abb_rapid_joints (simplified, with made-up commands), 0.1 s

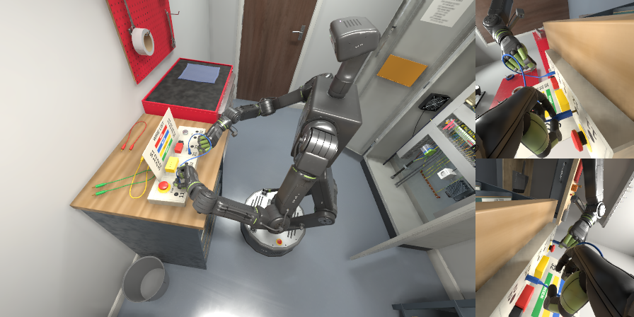R joints 49 6 -62 90 44 -36 -73, 517 194 1001, 82 40 -40, -45 90 -1, 15, tips 17 26 107, 17 68 108, 6 43 74, -10 40 66, -21 39 59. L joints 5 28 27 104 79 -69 -122, 513 383 987, 91 9 -40, -11 99 -3, 0, tips 17 -38 105, 19 -56 107, 6 -45 63, -10 -43 56, -22 -42 51. Torso joints 467. Base. Camera 172 718 1630, 17 -63 -76, -93 -35 8
T_ROB_R: MoveAbsJ [48.6,5.8,-62.3,90.4,44.2,-36.1,-73.3], v10, fine, tool0;
T_ROB_R: g_MoveTo 14.8;
T_ROB_R: Set_thumb [17.1,25.7,106.8];
T_ROB_R: Set_index [17.1,67.8,107.7];
T_ROB_R: Set_middle [6.5,43.2,73.9];
T_ROB_R: Set_ring [-9.9,40.4,66.0];
T_ROB_R: Set_little [-21.1,38.8,59.3];
T_ROB_L: MoveAbsJ [4.6,27.8,27.1,103.7,79.4,-68.6,-121.8], v10, fine, tool0;
T_ROB_L: g_MoveTo 0.0;
T_ROB_L: Set_thumb [16.8,-38.2,105.3];
T_ROB_L: Set_index [18.7,-56.4,106.8];
T_ROB_L: Set_middle [6.4,-45.0,62.6];
T_ROB_L: Set_ring [-10.1,-42.8,55.8];
T_ROB_L: Set_little [-21.8,-41.6,50.9];
Set_torso [467.2];
Set_base [0.0,0.0,0.0];

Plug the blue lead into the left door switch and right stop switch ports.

T_ROB_R: Set_thumb [16.7,25.6,107.3];
T_ROB_R: Set_index [17.0,67.7,107.7];
T_ROB_R: Set_middle [6.5,43.8,73.6];
T_ROB_R: Set_ring [-10.0,40.4,65.9];
T_ROB_R: Set_little [-21.4,39.6,58.8];
T_ROB_L: MoveAbsJ [4.7,27.8,27.0,103.5,79.4,-68.7,-122.0], v20, fine, tool0;
T_ROB_L: g_MoveTo 0.2;
T_ROB_L: Set_thumb [17.7,-42.9,102.7];
T_ROB_L: Set_index [19.5,-51.8,104.4];
T_ROB_L: Set_middle [6.4,-44.2,63.3];
T_ROB_L: Set_ring [-10.6,-42.5,55.9];
T_ROB_L: Set_little [-21.1,-40.8,51.6];
Set_base [0.1,0.1,0.0];
